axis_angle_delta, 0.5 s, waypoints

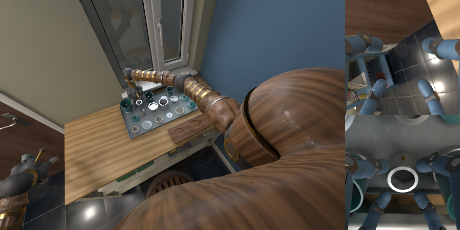R 827 -90 69, 0 0 -100, 70 72 0, 65, tips 0 -42 178, 43 0 179, 0 43 179, -43 0 179. L 560 579 154, 59 40 -71, 28 -92 -29, 90, tips 0 55 179, 54 0 179, 0 -55 179, -54 0 179. Base. Head -29 57. Camera 99 -31 859, 48 -27 -84, -48 -88 0

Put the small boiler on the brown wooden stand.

right position: 0.0 0.0 -1.3; rotation: -0.26 -0.96 -0.13 0.1; gripper: 6.3; thumb: 0.0 0.2 0.0; index: -0.2 0.0 0.0; middle: 0.0 -0.2 0.0; ring: 0.2 0.0 0.0
left position: 0.0 0.0 0.0; rotation: 0.68 -0.74 -0.01 0.1; gripper: 9.0; index: 0.0 0.0 0.0; middle: 0.0 0.0 0.0; ring: 0.0 0.0 0.0
base: 0.0 0.0 0.0
